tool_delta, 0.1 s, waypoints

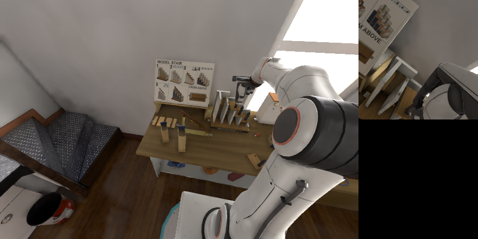R 374 462 622, 3 100 0, 19 0 98, 1, tips 21 49 176, 23 78 178, 9 64 89, -15 61 80, -31 59 73. Base. Camera 718, 0 71 70, 100 0 0

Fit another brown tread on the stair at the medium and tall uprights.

R508511506495501505499t502519494i503481492m500499500r500501500l501499501 B500500500
